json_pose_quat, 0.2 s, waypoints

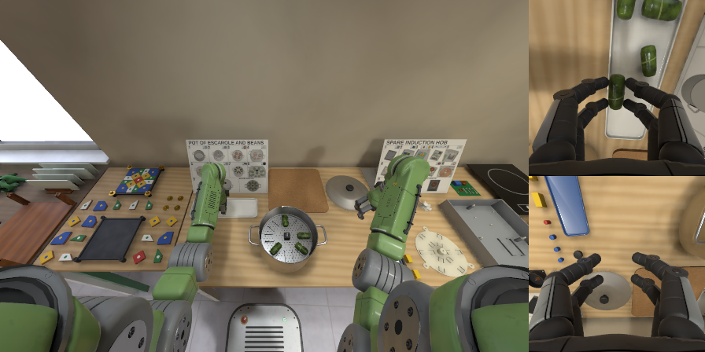R 455 -412 202, 0 0 -100, 0 100 0, 43, tips 18 -30 146, 18 30 146, -18 30 146, -18 -30 146. L 552 211 74, 0 7 -100, 100 7 0, 22, tips 18 19 146, 18 -19 146, -18 -20 146, -18 18 146. Base. Head 0 49. Camera 111 -1 827, 65 0 -76, 0 -100 0
{"right": {"position": [0.455, -0.412, 0.202], "rotation": [0.000, 0.000, 1.000, 0.001], "gripper": 0.043, "thumb": [0.018, -0.030, 0.146], "index": [0.018, 0.030, 0.146], "middle": [-0.018, 0.030, 0.146], "ring": [-0.018, -0.030, 0.146]}, "left": {"position": [0.552, 0.211, 0.074], "rotation": [0.024, -0.680, -0.733, -0.024], "gripper": 0.022, "thumb": [0.018, 0.019, 0.146], "index": [0.018, -0.019, 0.146], "middle": [-0.018, -0.020, 0.146], "ring": [-0.018, 0.018, 0.146]}, "base": [0.000, 0.000, 0.000], "head": [0.001, 0.861]}

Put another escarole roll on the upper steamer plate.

{"right": {"gripper": 0.044}, "left": {"position": [0.552, 0.211, 0.078], "gripper": 0.018, "thumb": [0.018, 0.017, 0.145], "index": [0.018, -0.017, 0.145], "middle": [-0.018, -0.018, 0.146], "ring": [-0.018, 0.016, 0.146]}, "head": [-0.002, 0.861]}
